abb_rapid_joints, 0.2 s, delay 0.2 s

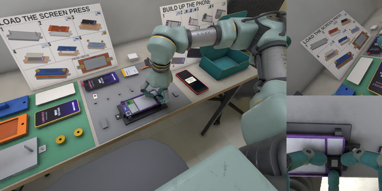R joints 99 56 -101 125 -120 102 -25, 402 -258 841, 0 -1 -100, -48 -88 0, 25, tips 0 -21 133, 18 9 132, -18 9 132. L joints 22 83 -20 126 -75 11 -115, 503 277 1047, 75 -66 -6, -66 -75 -1, 142, tips 0 82 147, 71 -41 147, -71 -41 147. Torso joints 251. Base. Head -27 49. Camera 94 -35 1284, 58 -30 -76, -45 -89 0
T_ROB_R: MoveAbsJ [99.0,55.8,-101.2,124.7,-119.8,101.5,-24.8], vmax, fine, tool0;
T_ROB_R: g_MoveTo 24.8;
T_ROB_R: Set_thumb [0.0,-21.3,132.6];
T_ROB_R: Set_index [17.9,9.4,132.4];
T_ROB_R: Set_middle [-17.6,9.0,132.0];
T_ROB_L: MoveAbsJ [21.8,83.2,-19.5,125.6,-74.6,11.2,-115.3], vmax, fine, tool0;
T_ROB_L: g_MoveTo 142.1;
T_ROB_L: Set_thumb [0.0,82.0,146.6];
T_ROB_L: Set_index [71.1,-41.0,146.5];
T_ROB_L: Set_middle [-71.1,-41.0,146.5];
Set_torso [251.1];
Set_base [0.0,0.0,0.0];
Set_head [-27.0,49.0];

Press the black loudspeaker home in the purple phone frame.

T_ROB_R: MoveAbsJ [99.1,55.9,-101.2,124.6,-119.7,101.6,-24.9], vmax, fine, tool0;
T_ROB_R: g_MoveTo 34.6;
T_ROB_R: Set_thumb [0.0,-25.3,132.7];
T_ROB_R: Set_index [21.9,12.4,132.4];
T_ROB_R: Set_middle [-22.1,12.8,132.0];
Set_base [0.0,-0.2,0.0];
